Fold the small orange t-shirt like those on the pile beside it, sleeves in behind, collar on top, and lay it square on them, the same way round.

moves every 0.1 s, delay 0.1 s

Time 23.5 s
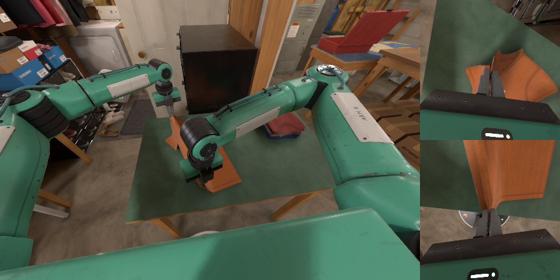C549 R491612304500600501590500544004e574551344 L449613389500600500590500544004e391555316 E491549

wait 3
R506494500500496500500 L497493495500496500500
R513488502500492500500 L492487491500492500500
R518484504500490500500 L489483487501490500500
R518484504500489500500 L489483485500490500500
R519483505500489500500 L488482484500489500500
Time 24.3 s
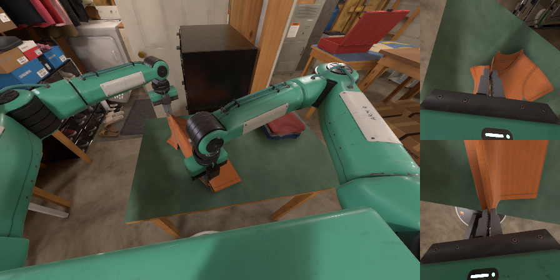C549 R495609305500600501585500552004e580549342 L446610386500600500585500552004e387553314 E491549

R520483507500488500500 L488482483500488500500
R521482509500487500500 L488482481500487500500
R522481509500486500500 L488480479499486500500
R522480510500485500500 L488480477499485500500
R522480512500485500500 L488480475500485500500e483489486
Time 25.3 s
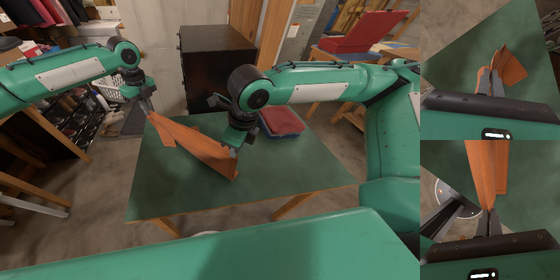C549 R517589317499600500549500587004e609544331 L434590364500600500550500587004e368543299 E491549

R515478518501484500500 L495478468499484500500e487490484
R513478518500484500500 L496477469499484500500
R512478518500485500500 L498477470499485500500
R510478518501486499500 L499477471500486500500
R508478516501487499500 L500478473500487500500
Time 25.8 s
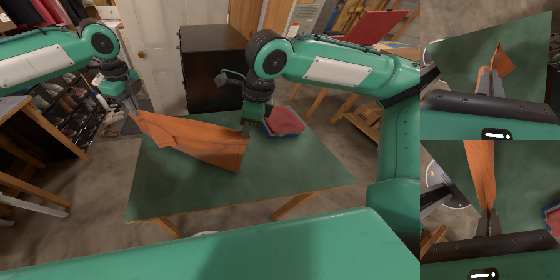C549 R524577327499600500523501597004e616542326 L432578348500600500523500597004e361537290 E491549

R506478515501487500500e500492498 L501479474499487500500
R506478515501488500500e503486495 L502478476499488500500
R505479513500489500500e502481494 L503478478500489500500
R503479511500491500500e500486497 L504479480500490500500
R502480510501492500500e498485497 L503480482500492500500
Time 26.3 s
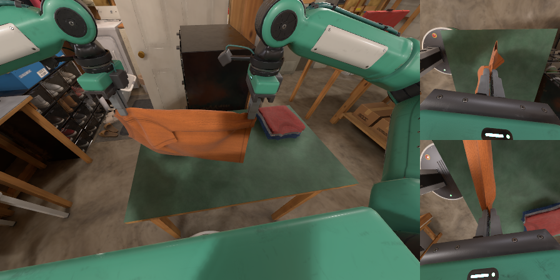C549 R528566335500600500501500600004e617536323 L432567336500600500501500600004e358531284 E491549

R502481509501493500500e499482495 L503480485500493500500
R501481507501494500500e498484496 L503481487500494500500
R501482505500495500500e497490499 L503482489500495500500
R501483503500496500500e497489498 L502483492499496500500
R500483503e498484495 L501483494
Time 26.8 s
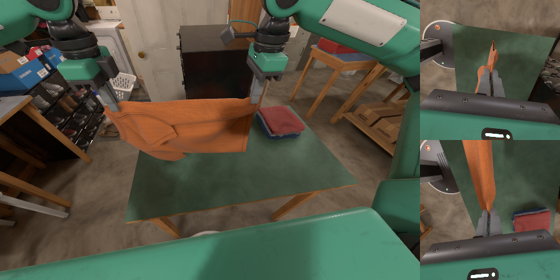C549 R529557340500600500489500599004e616529322 L434557329500600501489499599004e358526282 E491549

R500484501501498500500e497486496 L501484495500498500500
R500486500 L501486496
R500491499 L501491498
hold
hold
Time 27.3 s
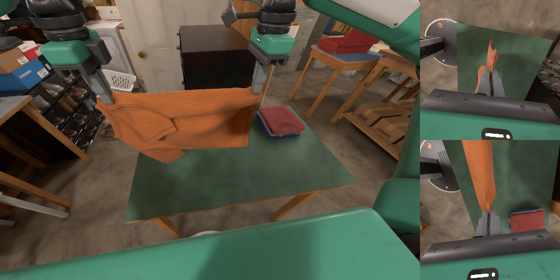C549 R529550341500600501486499599004e615523320 L434551327500600500486500599004e359523281 E491549

hold
hold
hold
hold
hold
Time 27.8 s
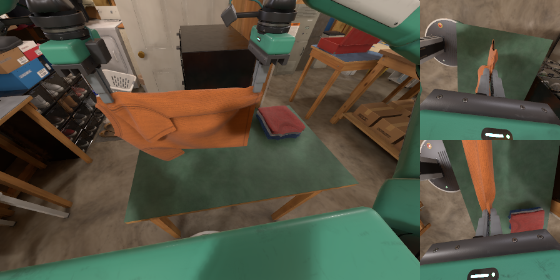C549 R529550341500600501486499599004e615523320 L435550327500600500486500599004e359523281 E491549

hold
hold
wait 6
R501502503 L498502502
R501506506 L497506506
R500509510 L497509509
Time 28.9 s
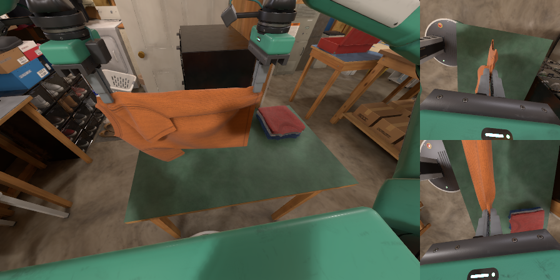C549 R529550341500600501486499599004e615523320 L434551328500600500486500599004e359523281 E491549

R499511512 L499511511
R498512513 L499512513e502504505
R498513513 L498513514
R498515515 L497514515
R498516517 L497516516
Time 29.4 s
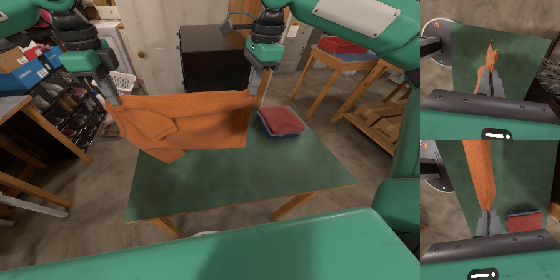C549 R528556348500600500486500599004e614527322 L433557334500600500486500599004e360525283 E491549

R497518518 L498518518
R497518519e495507506 L498518520
R497519520e494508507 L497519521
R497519521e494508507 L497519521
R497520522 L497520521
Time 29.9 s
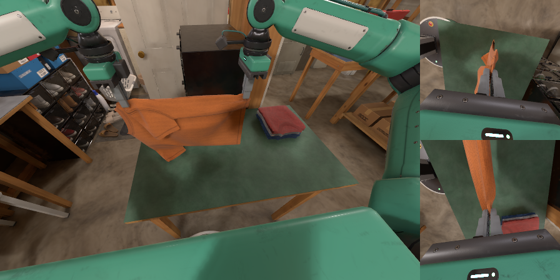C549 R527566358500600500486500599004e612531325 L432566344500600500486500599004e361530288 E491549

R497521521 L497521521
R497520522 L497521522
R497520522 L497521522
R497520522 L497520522e507508510
R497521521 L497520521e508506510
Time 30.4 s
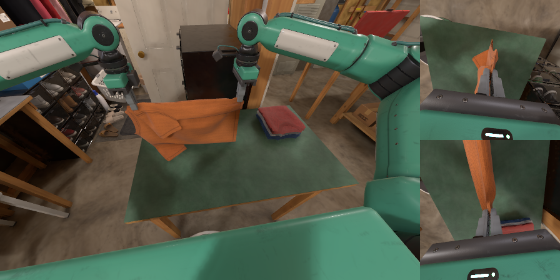C549 R525577370500600500486500599004e608536329 L430578356500600500486500599004e364536293 E491549

R498519520 L497518520
R498519520 L497518520
R497517519 L498517519
R497517518e489507507 L498517518
R498515516e490505506 L497516516
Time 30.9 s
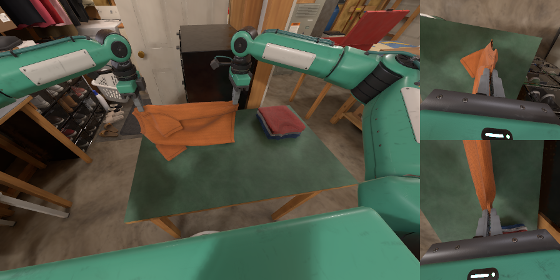C549 R523587381500600500486500599004e604542333 L428588367500600500486500599004e367540298 E491549

R498513514 L498514514
R498512512 L498512512
R498511512 L498510512
R499509510 L499508510
R499507508 L500507508
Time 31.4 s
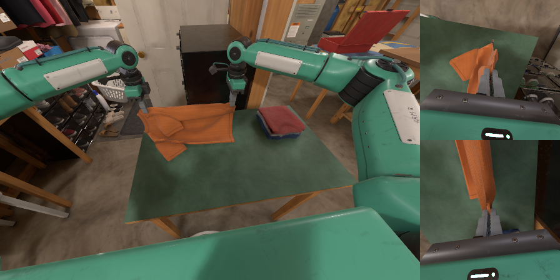C549 R522595389500600500486500599004e599545335 L427596375500600500486500599004e371544301 E491549

R500504504 L500504504
hold
hold
hold
hold
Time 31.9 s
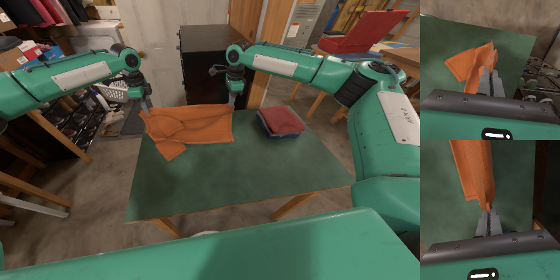C549 R522597391500600500486500599004e598546336 L427598377500600500486500599004e372545303 E491549

hold
hold
hold
hold
hold
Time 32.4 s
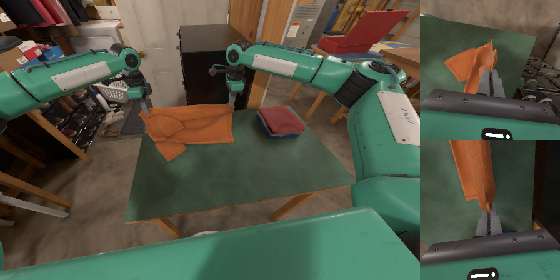C549 R522597391500600500486500599004e598546336 L427598377500600500486500599004e372545303 E491549

hold
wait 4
R501499495501500500500 L500499495501500500500
R501499490502500501500 L501499491502500500500
R501498487503500501500 L501499488503500500500
R502498487503499501500 L502498487503500500500
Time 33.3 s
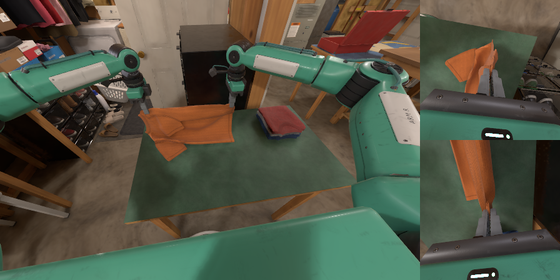C549 R522597390500600502486498599004e600546335 L427598376500600501486499599004e371545301 E491549

R502499487504499500500 L502499486504500500500
R502500486504500500500 L502499485504500500500
R502501484504500501500e511499494 L502501484505500501500
R502502483505500501500e512499493 L502503484505500501500e491498491
R503506482506500501500e513502493 L503507483506500501500
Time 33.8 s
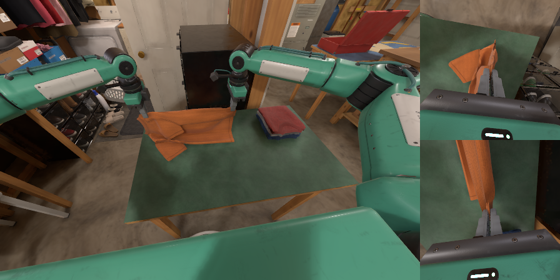C549 R523597383498600509486491599004e606546332 L428598369499600509486491599004e365545296 E491549

R502510482506500501500e513504493 L503510482506500501500
R502515481506500501500 L502514482506500501500
R502517481507500501500 L502516482507500500500
R503518481507500501500 L503517481507500500500
R503517481507500501500 L503518481507500501500
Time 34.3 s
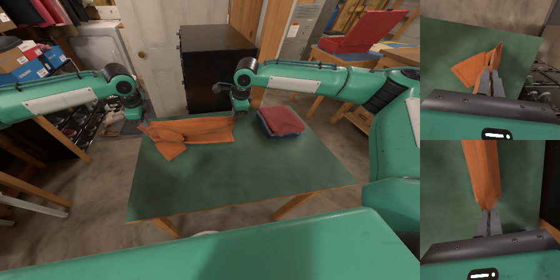C549 R524603374497598520486480597004e613547329 L429604361497598520486480597004e359546291 E491549

R503516482507500501500 L502516482507500501500
R503515482507500501500 L502515482507500501500
R502515482507500501500 L502515483507500501500
R502514482507500501500 L503514483507500501500
R502514483506500501500 L503514484507499501500
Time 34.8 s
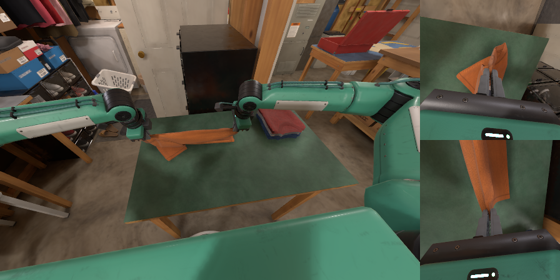C549 R525612366495594533487467593004e618552325 L430613352495595532487468594004e355551286 E491549

R502512485506500501500 L502513485507499501500e496506495
R502511487506500501500 L501511487506500501500
R502511487505500500500e502505499 L501510488505500500500
R502510488505499500500 L502509489504500500500
R502508490504499500500 L502509490504500501500
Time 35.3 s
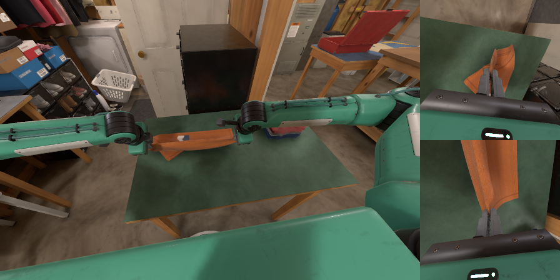C549 R526619359494590543488457589004e621556323 L431620345494590542487457589004e352554283 E491549

R501505494 L501506493
L500501497501500500500
R500499499
hold
hold
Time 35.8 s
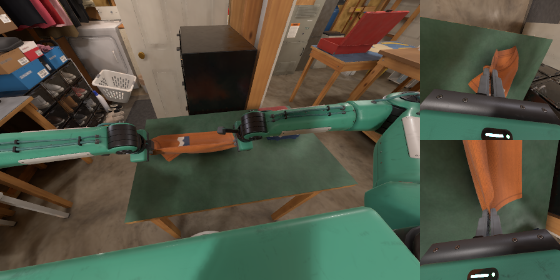C549 R527623356493589546487454588004e622558323 L432624342493589545487454588004e352557282 E491549

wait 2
R500500499501501500500 L500499499501500500500
R500503497502501501500 L501502497502500500500
R500506495504500501500 L501506495504500501500
R501508493505499501500 L501509494505500501500
R502509493505500501500 L501509493505500501500
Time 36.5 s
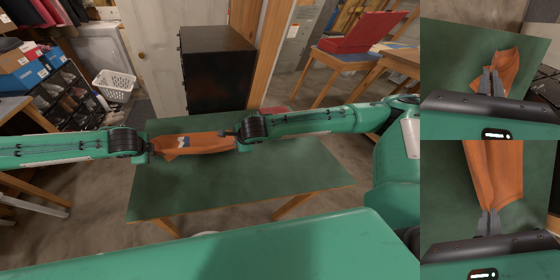C549 R527625355493587549488451586004e622560323 L432625341493587549488451586004e352558282 E491549

R502509491506500501500 L501510491506500500500
R502510490506500500500 L502509490506500500500
R501510489506500500500 L502510489506500501500
R501509489505500501500 L501509489505500501500
R501508489505500501500 L501508489505500501500
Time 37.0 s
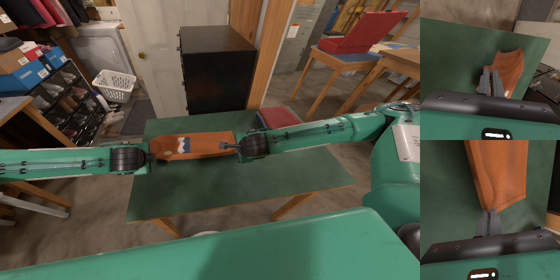C549 R527630351492582557488442581004e623565322 L433631337492582557488442581004e351563281 E491549

R502506490504500501500 L501506489505500500500
R502505490504500500500 L502505490504500500500
R501503492503500500500 L501504492503500501500
R500502495
L500500498501500500500
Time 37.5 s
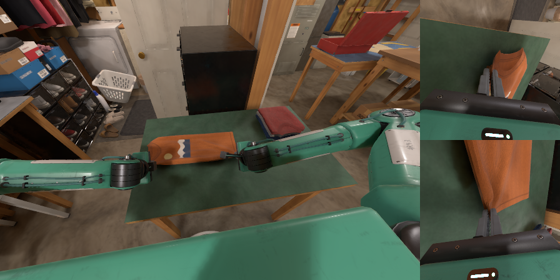C549 R528633347491578562489437577004e623569321 L433634333491578562489437577004e351568280 E491549

hold
hold
hold
hold
R501500498500500500510 L500500499500500500510
R501501498500500500512 L500501498500500500512
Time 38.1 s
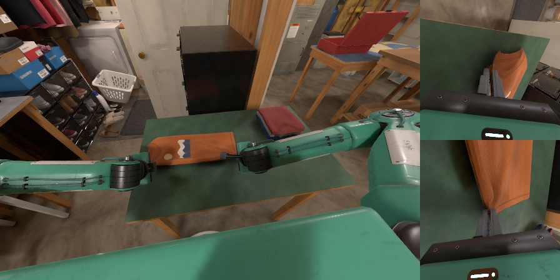C549 R528633347491578562489437577005e623570321 L433634333491578562489437577004e351568279 E491549

R500500498
R500499498501500500504 L501499498500500500504
R500497496 L501498497
R501497494500500500500 L501497495
R501496492498500500500 L501496491498500500500
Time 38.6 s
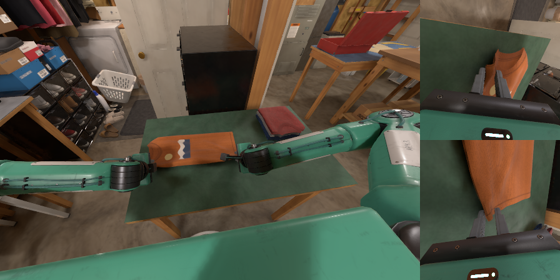C549 R528633345491577563489437577020e624570321 L433634332491578562489437577020e351569279 E491549

R502496490495500500506e500492500 L501495489495500500506
R502493489492500499500 L502493488493500499500e500490501
R501491488490500498506 L502491489490500498506e499487500
R501488490488500498500 L501488490487500498500e500482501
R501484493486500498506 L500484493486500499506
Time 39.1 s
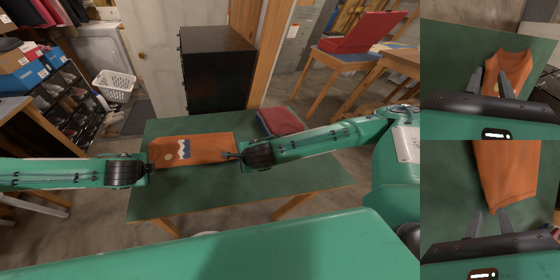C549 R529631340492585552488447584032e624566321 L434631327493585552488447584032e350565279 E491549

R501480496485500498500 L500480496485500498500
R500476498484500498506 L501477498484500498506
R500476501484500498500 L500476500484500498500
R500476502485500498500 L500476501485500498500
R500485501491500498500 L500484501491500498500
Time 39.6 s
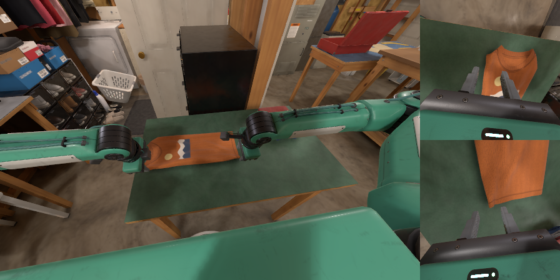C549 R529619340496596527486472595044e624557321 L434620326496596527487473595044e350555280 E491549

hold
L500500499499500500500
R500499499 L500500499
hold
R500499498500501500503 L500499501500501500503
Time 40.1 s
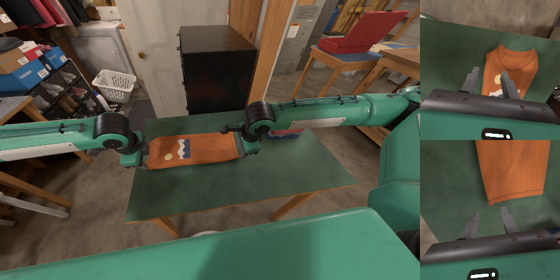C549 R529617340497597522486478596044e623554322 L434617326497598521486479597044e351552280 E491549

R497499493498506500500 L502499511499505500500
R494499487497511500500 L505498522498510500500
R492498484496513500500 L508498528497513500500
R490498483496514500506 L509498530496515500505
R488498484496515500500 L511498530496516500500e516497521
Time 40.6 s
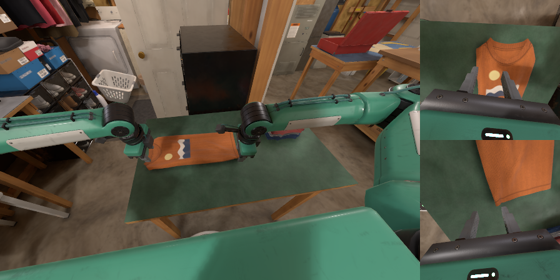C549 R527616335500598518501482598053e620554324 L436617335500598518501482598052e353552284 E491549

R486499484495516500503 L512498529496516501503e517497522
R485499485495517500500 L513499529496516501500e521496524
R483499486495517501503 L514500529496517501504e522501524
R480499488495518502500 L517499529496518501500e524502525
R478500490495518502503 L518500527496518502503e527502526
